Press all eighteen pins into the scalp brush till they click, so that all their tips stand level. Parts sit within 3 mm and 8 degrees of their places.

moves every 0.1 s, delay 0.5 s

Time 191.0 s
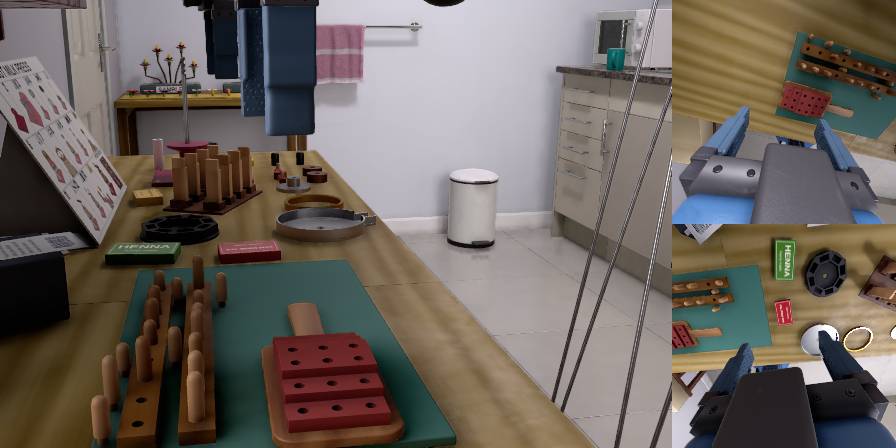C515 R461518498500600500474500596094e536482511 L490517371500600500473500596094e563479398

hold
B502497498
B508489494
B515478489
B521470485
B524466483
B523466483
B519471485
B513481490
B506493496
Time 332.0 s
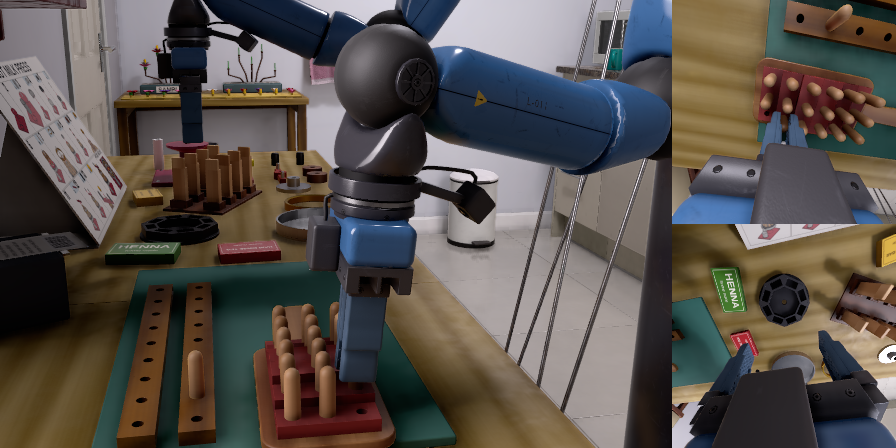C515 R445542527500600500481500598094e520507535 L504569384491600498484500599011e577521426

hold
hold
hold
L500502500
L500504500500500500510
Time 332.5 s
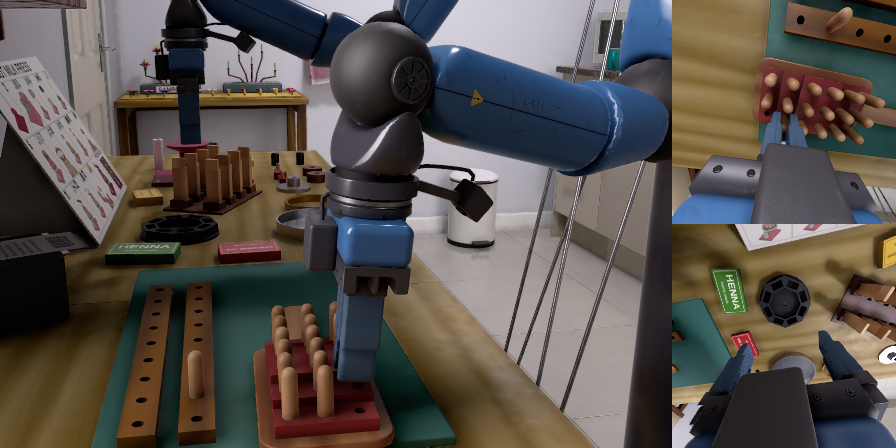C515 R444543527500600500481500598094e520507535 L504568384491600499484500599011e576521426

L500502500500500500505
hold
hold
L500501501
hold
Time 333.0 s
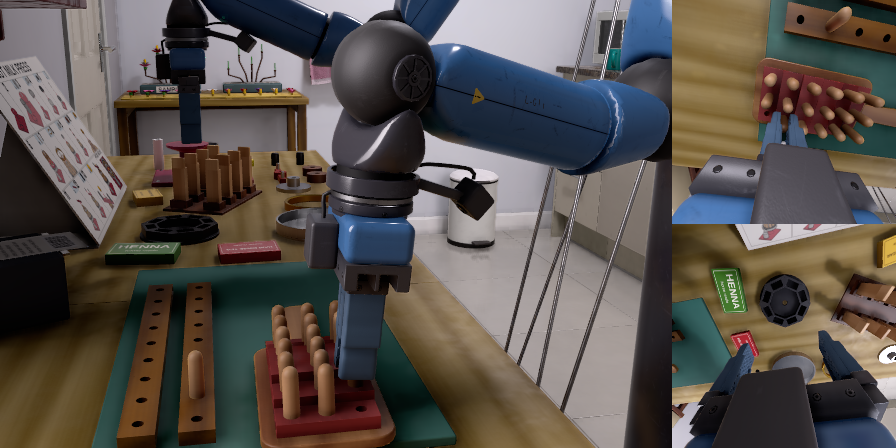C515 R444543527500600500481500598094e520507535 L504569383492600499484500599011e577521426

L500497500
L500488500
L498478500
L488476502
L475479503500500500506
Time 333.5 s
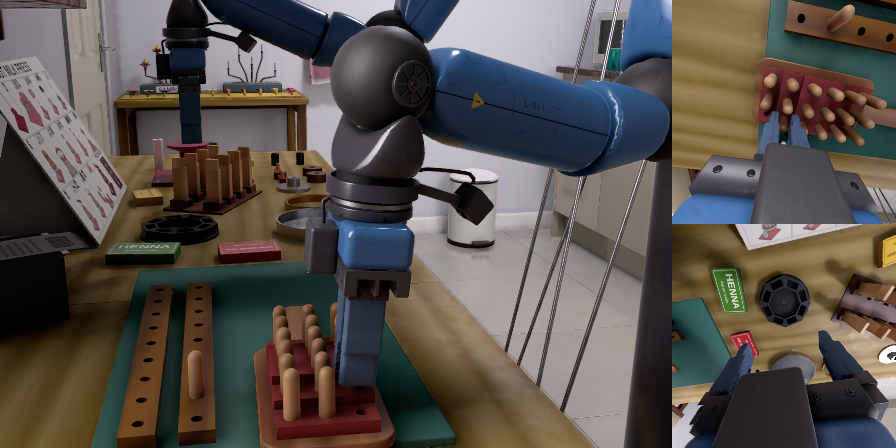C515 R444543527500600500481500598094e520507535 L504570384492600499484500599016e577521426

L463489504
L455499505
L452505505
L455507505
L464507504500501501500
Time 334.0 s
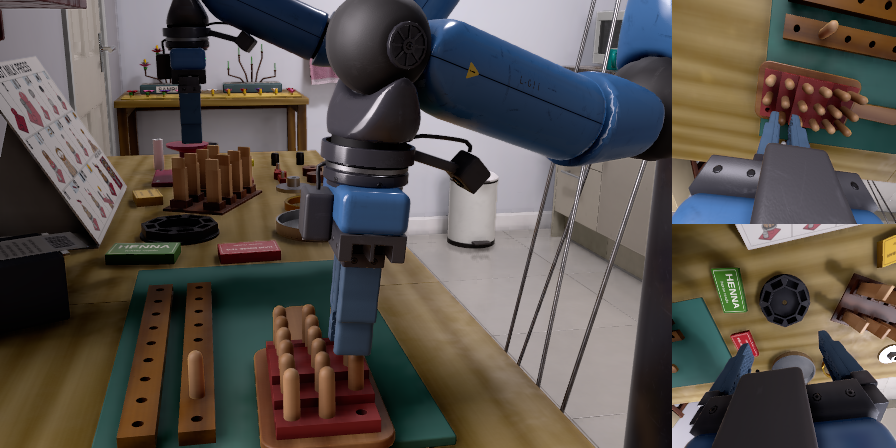C515 R444542527500600500481500598094e520507535 L500561384491600499484500599016e571519423

L475506503
L487504501
hold
hold
hold
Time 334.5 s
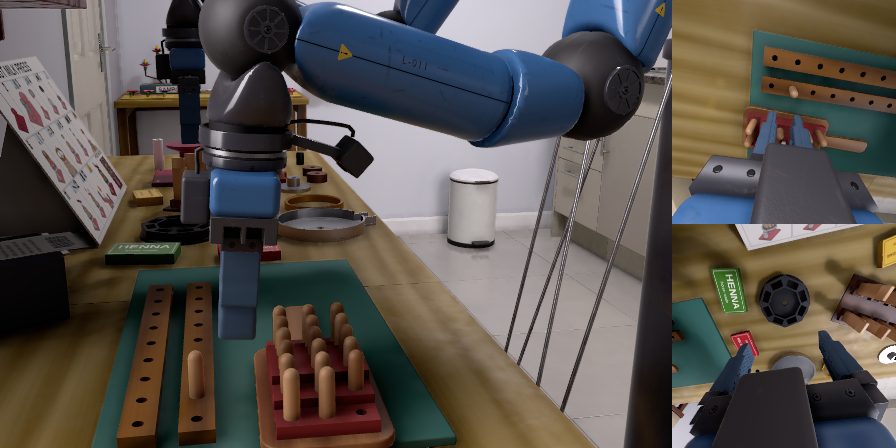C515 R444543527500600500481500598094e520507535 L476561387492600499484500599022e552512418

L501511500
L501522500
L501520500
L500512500
L500505500
